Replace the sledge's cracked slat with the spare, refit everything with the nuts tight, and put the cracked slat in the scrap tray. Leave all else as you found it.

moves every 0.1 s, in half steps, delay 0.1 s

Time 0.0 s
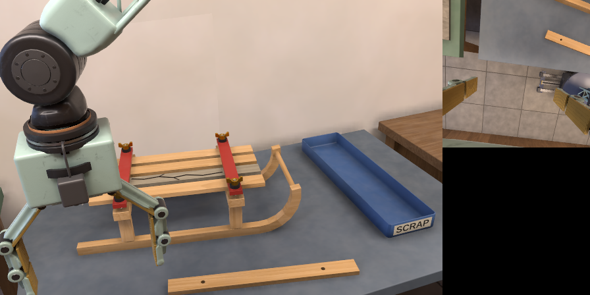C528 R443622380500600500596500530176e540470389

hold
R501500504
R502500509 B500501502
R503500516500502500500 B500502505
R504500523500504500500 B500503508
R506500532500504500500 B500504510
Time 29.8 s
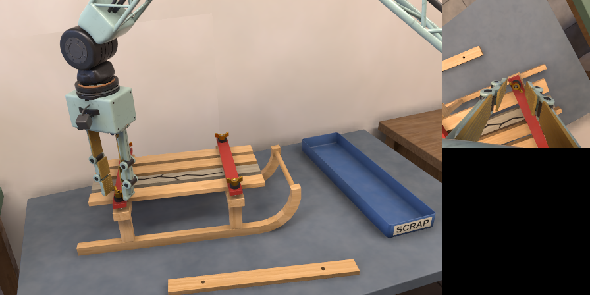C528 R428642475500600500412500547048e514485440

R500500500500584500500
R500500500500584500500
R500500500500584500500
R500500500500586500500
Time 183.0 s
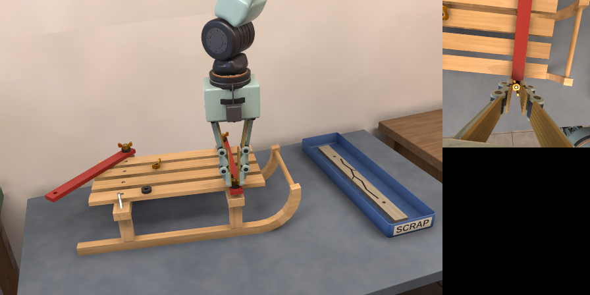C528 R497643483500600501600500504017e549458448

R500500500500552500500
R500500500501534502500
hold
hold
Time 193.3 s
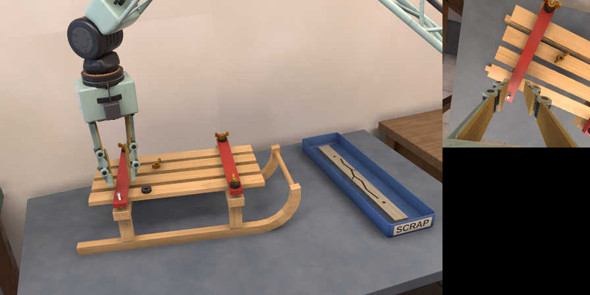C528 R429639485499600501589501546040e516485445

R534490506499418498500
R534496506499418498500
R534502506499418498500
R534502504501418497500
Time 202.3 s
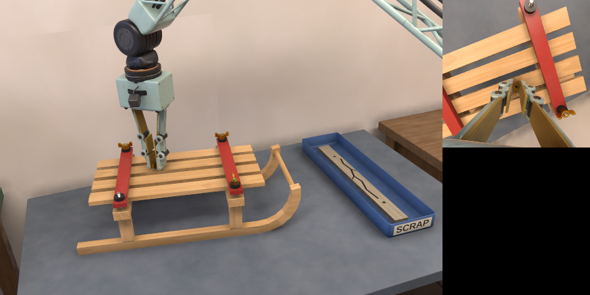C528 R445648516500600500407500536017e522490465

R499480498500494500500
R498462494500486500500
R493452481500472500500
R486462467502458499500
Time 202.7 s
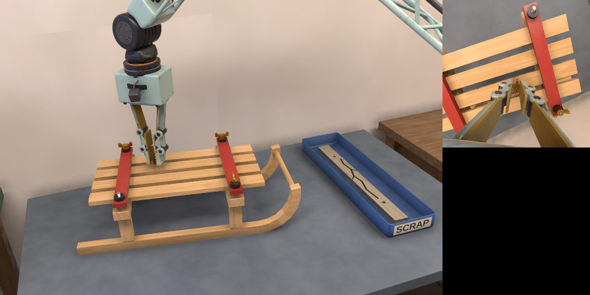C528 R445643515500600500405500530017e523488464

R479472448501446497500
R473480433499438498500
R467486423499430498500
R465492419500428500500
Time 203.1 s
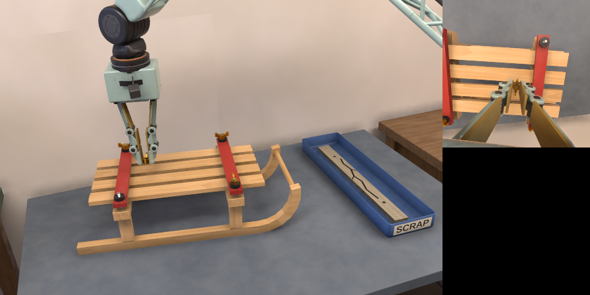C528 R440638504500600501401500489017e523484456

R465498417498426501500
R467502416497426499500
R466504421497430499500
R468506426497434499500
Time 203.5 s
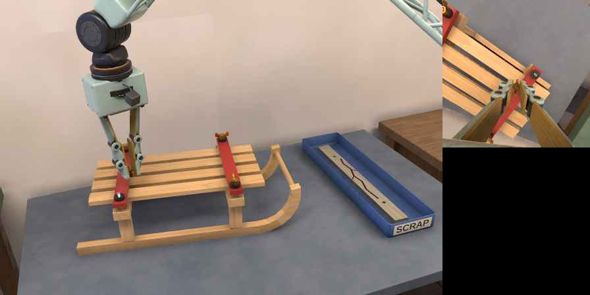C528 R433637486501600502420501439017e519482446

R476510441498446501500
R485510459498462501500
R492506479496480501500
hold
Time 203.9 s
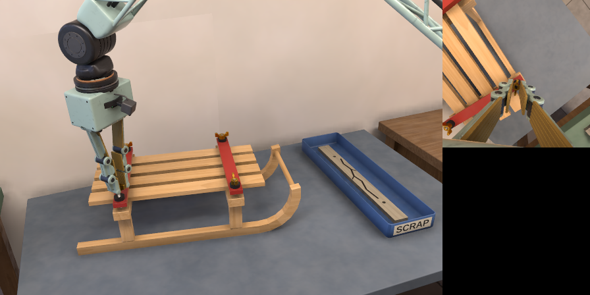C528 R428639475501600502446502416017e515483439

hold
R501500502
hold
hold
R497504499
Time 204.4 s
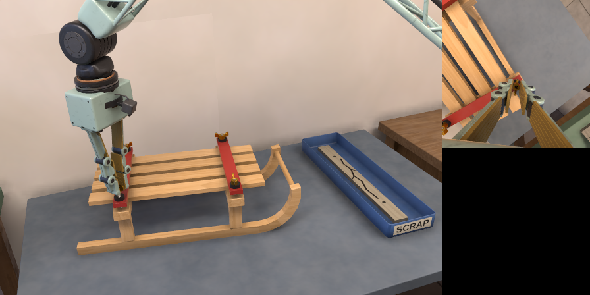C528 R428639475500600500447500415017e515483440

R497508499
R498512501
R500510500
R500508500
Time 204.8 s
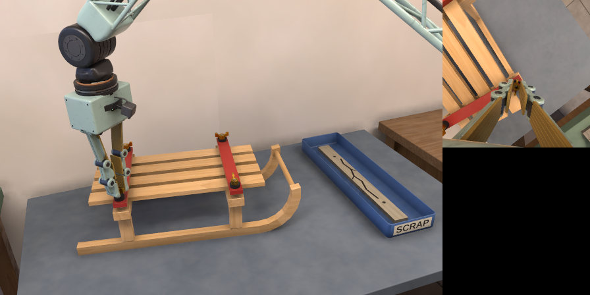C528 R428641475500600500447500415017e514485440

R500508500
R500506500
hold
hold
R500502500500534500508
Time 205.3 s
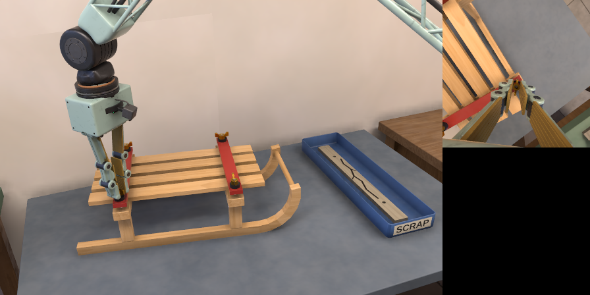C528 R428642475500600500447500415017e514485440

R500502500502570499500
R500502500502586499500
R500502500501584502500
R500502500499584503500
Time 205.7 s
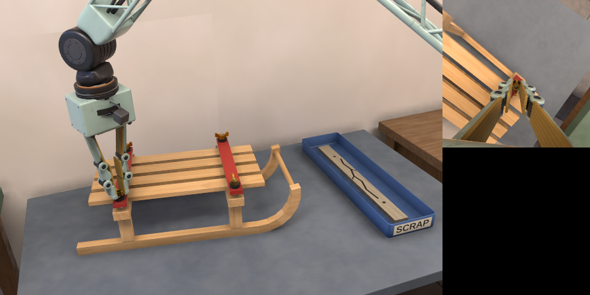C528 R428642475501600501418501443018e514485440

R500502500499586503500
R500500500500586500500
R500500500500584500500
R499500498500584500500
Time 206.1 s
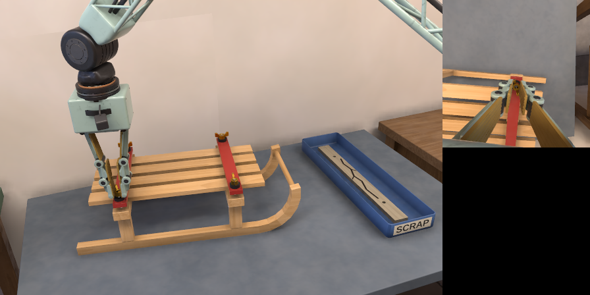C528 R428642475500600501400500501017e514485440

R500502500500586500500
R500502500500586500500
R500502500498586501500
R500502500499586503500
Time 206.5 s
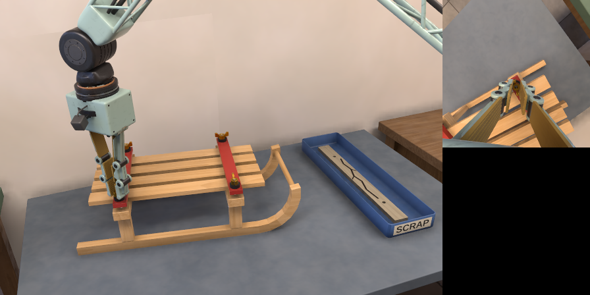C528 R428642475500600501419500559017e514485440

R500502500501586502500
R500502500500586500500
R498502501500584500500
R498502501500584500500
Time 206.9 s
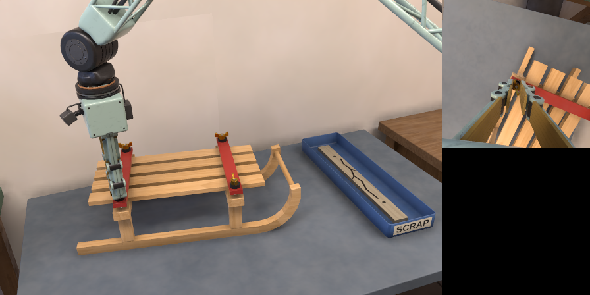C528 R428642475500600501469499595017e514485440

R498502501501586502500
R500502500501586502500
R500502500501586502500
R498502501500586500500
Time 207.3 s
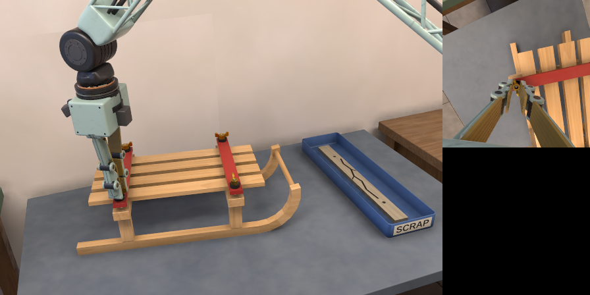C528 R428642475500600501531499595017e514485440

R498502501498586501500
R500502500498584501500
R500500500501584502500
R500500500500586500500
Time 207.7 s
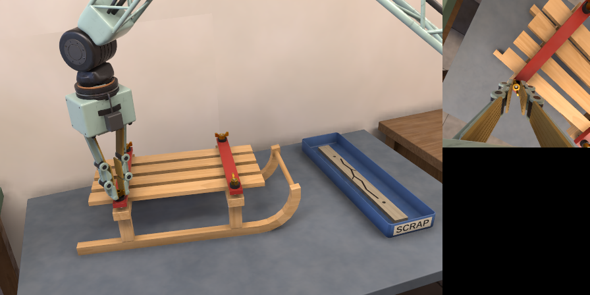C528 R428642475500600500580500559017e514485440

R500500500500586500500
R500502500500586500500
R500502500501586502500
R500502500501586502500
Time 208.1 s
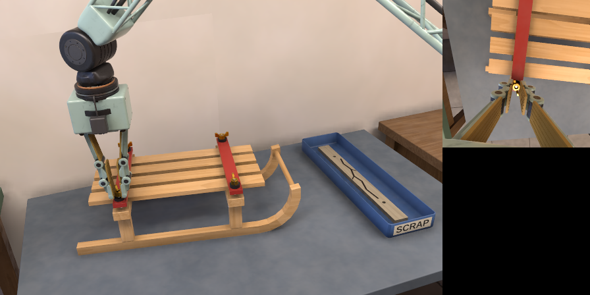C528 R428643475500600501600500501017e514485440

R500502500500584500500
R500502500500584500500
R500502500500586500500
R500502500499586503500
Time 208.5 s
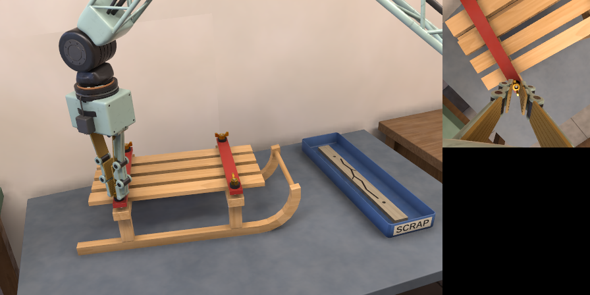C528 R428643475501600501582500443017e514485440

R500502500498586501500
R500500500500586500500
R500500500502586499500
R500502500500584500500
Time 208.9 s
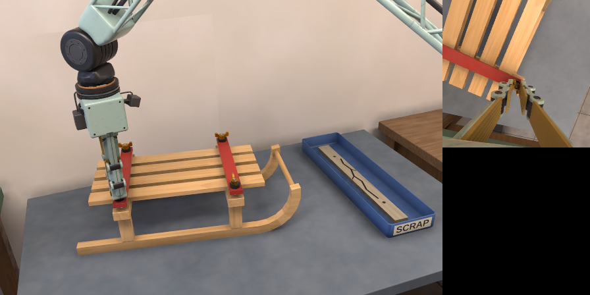C528 R428643475500600500533500405017e514485440

R500502500501580502500
R500500500500552500500
hold
hold
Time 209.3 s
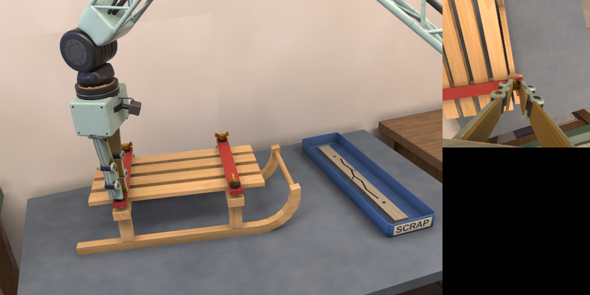C528 R428643475500600501480501402017e514485440

hold
R500500500501496502531
R500500500500488500500
R500500500500460500500
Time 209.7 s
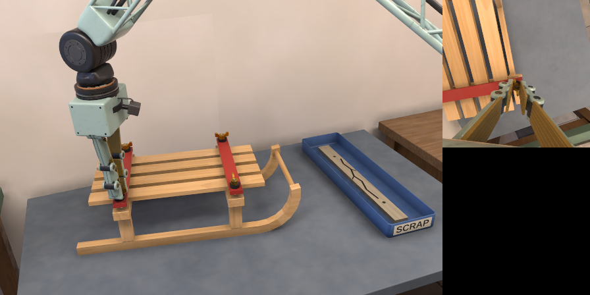C528 R428643475500600501480501402017e514485440

R498502501500432500500
R500500500500418500500
R500500500499416498500
R500500500499416498500
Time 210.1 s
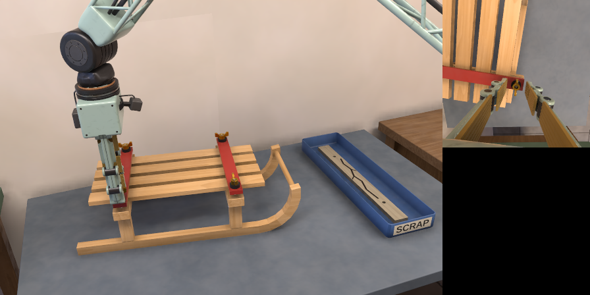C528 R428643475500600501522501402048e514485440

R500500500500416500500
R500500500500416500500
R500498500500416500500
R500500500499416498500
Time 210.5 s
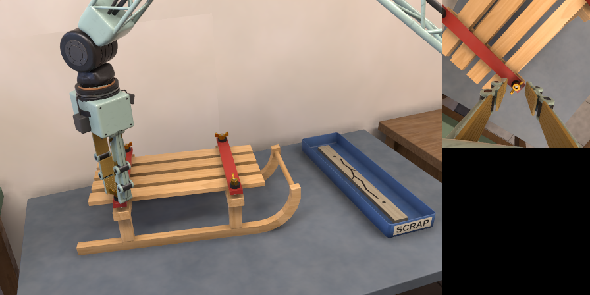C528 R428643475500600501574501433048e514485440

R500500500499416498500
R500500500500416500500
R500500500500416500500
R500498500500416500500
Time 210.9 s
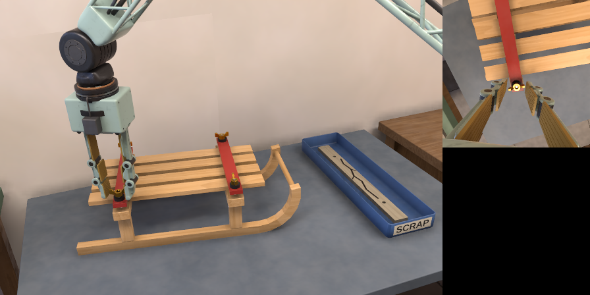C528 R427643475500600501599500488048e514485440

R500500500500414500500
R502500499500416500500
R500500500500416500500
R498500501499416498500
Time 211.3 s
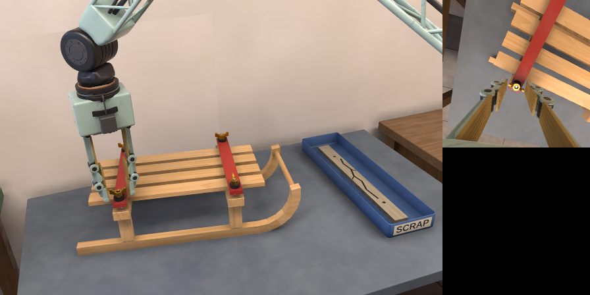C528 R428643475500600501588500548048e514485440

R500500500499416498500
R500500500500416500500
R500500500500416500500
R500500500500416500500
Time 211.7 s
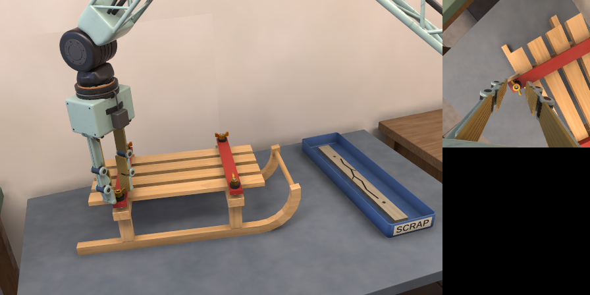C528 R428643475500600500544500590048e514485440

R500500500500416500500
R500500500500416500500
R500498500502416499500
R500500500502416499500
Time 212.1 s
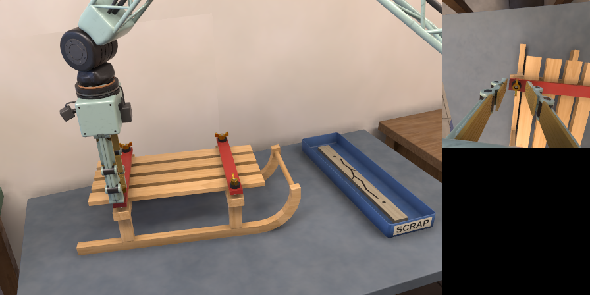C528 R428642475500600500484500599048e514485440

R502500499500416500500
R500500500500416500500
R500500500500416500500
R500498500500416500500
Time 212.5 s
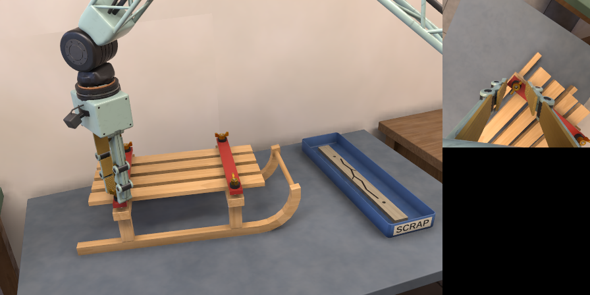C528 R428643475500600501430499571048e514485440

R501500502499416498500
R500500500499416498500
R499500498500414500500
R500500500500414500500
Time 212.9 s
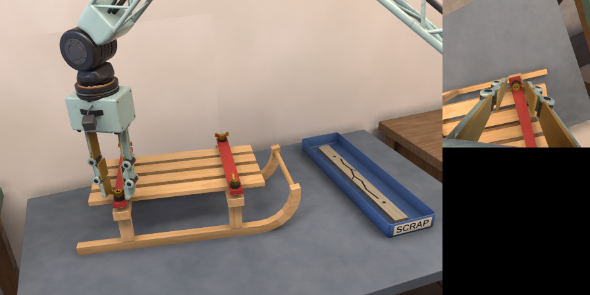C528 R428642475500600500402500518048e514485440

R500500500500416500500
R500500500500418500500
R500500500500416500500
R500498500500416500500
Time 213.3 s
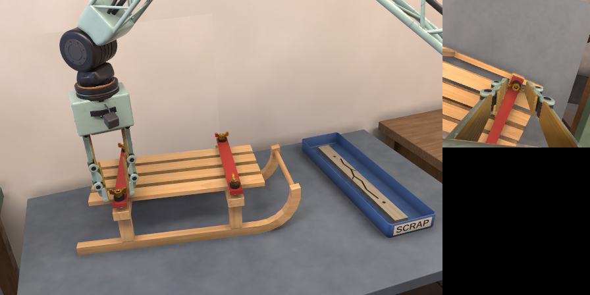C528 R428642475500600500410500457048e514485440

R500500500500420500468
R500500500500446500500
hold
R500502500500528500500
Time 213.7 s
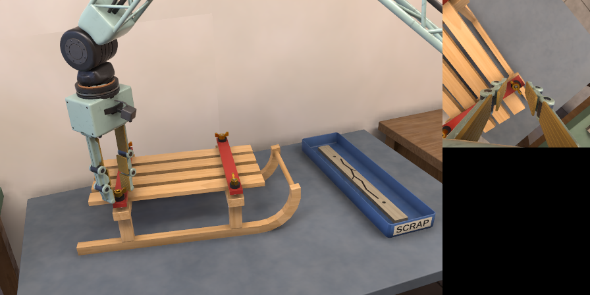C528 R428642475500600500444500417047e514485440

R500500500500566500500
R500498500500584500500
R500500500500586500497
R500500500501586502500
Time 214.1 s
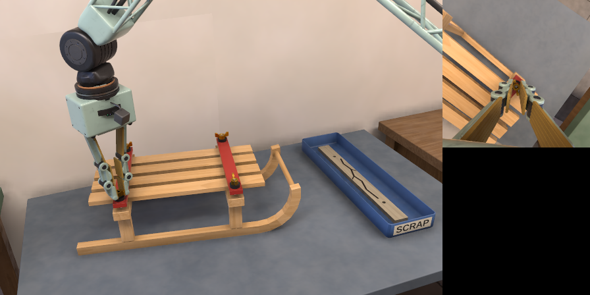C528 R428642475500600500418500442017e514485440

R500500500501586502500
R500500500500586500496
R500500500500586500508
R500500500500586500500
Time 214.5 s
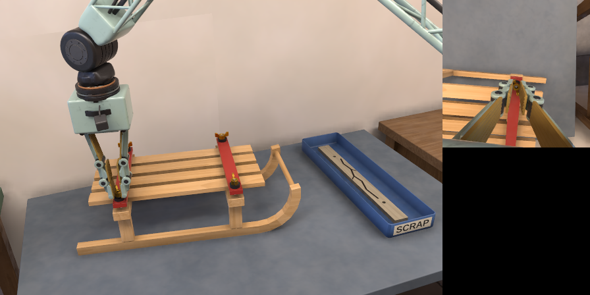C528 R428643475500600501400500501016e514485440

R500500500501586502500
R498500501500586500500
R498500501500584500500
R498500501500584500500
